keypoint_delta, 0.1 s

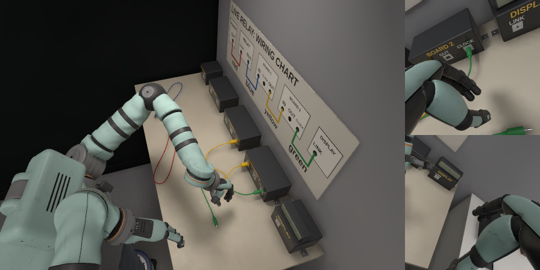R -105 588 190, 0 100 0, 100 0 -1, 81, tips 13 -10 103, 18 89 104, 3 90 105. L 66 827 399, -1 96 -28, -78 -19 -60, 24, tips 12 -21 104, 18 -57 106, 4 -58 106. Base. Camera 926, -1 76 65, 100 1 0

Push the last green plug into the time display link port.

R500500500500500500500500500 L489498481495507521510501517t500501500i500499500
